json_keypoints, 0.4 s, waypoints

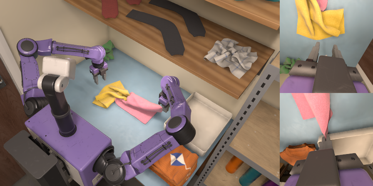R 548 -176 116, 0 -2 -100, 100 -5 0, 2. L 473 250 131, 0 0 -100, -98 22 0, 45. Base. Camera -196 -507 1189, 53 37 -76, 61 -79 4
{"right": {"points": [548.2, -173.8, 236.2, 537.3, -175.8, 116.2, 559.6, -177.0, 116.2]}, "left": {"points": [473.1, 250.0, 251.2, 441.4, 256.5, 131.2, 504.4, 242.5, 131.2]}, "base": [0.0, 0.0, 0.000]}

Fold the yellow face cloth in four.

{"right": {"points": [548.3, -173.9, 236.2, 537.5, -175.8, 116.2, 559.4, -177.0, 116.2]}, "left": {"points": [462.4, 246.3, 245.7, 429.3, 246.0, 125.8, 495.2, 245.6, 125.6]}, "base": [0.0, 0.0, -0.001]}
